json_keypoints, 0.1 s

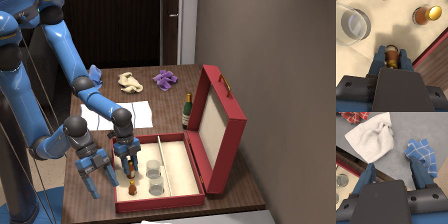R 516 -523 226, 48 -33 -81, -57 -82 0, 70. L 535 -242 80, 17 -17 -97, -70 -71 0, 29. Base. Camera 853 -1522 1172, -11 84 -53, 99 14 1
{"right": {"points": [458.4, -482.3, 323.3, 542.1, -485.5, 226.2, 490.5, -559.5, 226.1]}, "left": {"points": [514.7, -221.9, 196.6, 517.4, -259.5, 80.1, 552.0, -224.6, 80.0]}, "base": [0.0, 0.0, 0.000]}

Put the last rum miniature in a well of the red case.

{"right": {"points": [458.4, -482.2, 323.3, 542.1, -485.5, 226.3, 490.5, -559.4, 226.1]}, "left": {"points": [514.9, -222.0, 190.3, 519.3, -257.9, 73.7, 550.5, -226.4, 73.6]}, "base": [-0.2, 0.0, 0.000]}
